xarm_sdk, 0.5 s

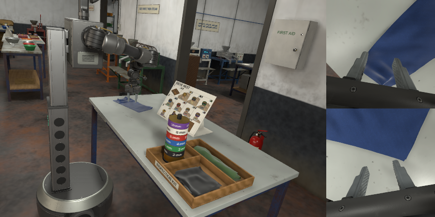R 416 11 80, 3 0 -100, 78 -63 3, 48. L 503 200 87, -1 0 -100, -59 -80 0, 50. Base. Camera -227 -1581 654, 47 81 -34, 88 -46 12
right.set_servo_cartesian([416.4, 11.1, 80.5, 178.6, -1.0, 51.0])
right.set_gripper_position(371)
left.set_servo_cartesian([502.7, 200.5, 86.8, 179.7, 0.5, -36.4])
left.set_gripper_position(383)
base.move(0.0, 0.0, 0.0)

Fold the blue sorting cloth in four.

right.set_servo_cartesian([410.0, 38.7, 79.7, 179.6, -1.3, 40.3])
right.set_gripper_position(394)
left.set_servo_cartesian([512.0, 179.6, 83.1, 179.2, 2.5, -15.7])
base.move(-0.1, 0.0, 0.0)
